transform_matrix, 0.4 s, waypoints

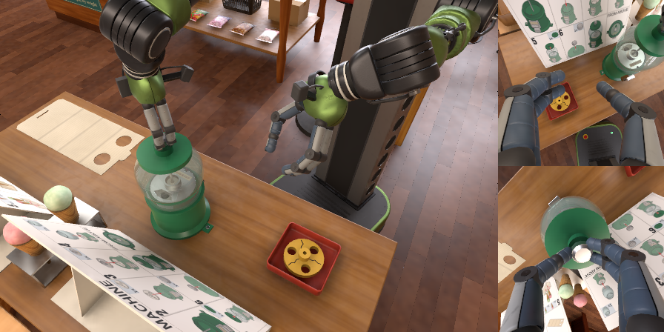R 670 -35 1043, 5 17 -98, 24 95 17, 18, tips 0 -18 143, 12 16 145, -12 18 146. L 555 177 1073, 61 -12 -79, -19 -98 0, 44, tips 0 31 145, 12 -30 147, -12 -30 147. Base. Camera 873 438 1502, -45 -49 -75, -74 67 0
right matrix: -0.968 0.245 0.049 0.670 0.250 0.954 0.168 -0.035 -0.006 0.174 -0.985 1.043; gripper: 0.018; thumb: 0.000 -0.018 0.143; index: 0.012 0.016 0.145; middle: -0.012 0.018 0.146
left matrix: 0.772 -0.189 0.607 0.555 -0.149 -0.982 -0.117 0.177 0.618 0.000 -0.786 1.073; gripper: 0.044; thumb: 0.000 0.031 0.145; index: 0.012 -0.030 0.147; middle: -0.012 -0.030 0.147
base: 0.000 0.000 0.000

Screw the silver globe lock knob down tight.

right matrix: -0.186 0.969 0.161 0.669 0.982 0.184 0.029 -0.033 -0.002 0.164 -0.986 1.044; gripper: 0.003; thumb: 0.000 0.014 0.126; index: 0.012 -0.008 0.134; middle: -0.012 -0.010 0.133
left matrix: 0.772 -0.189 0.607 0.556 -0.148 -0.982 -0.117 0.178 0.618 0.000 -0.786 1.073
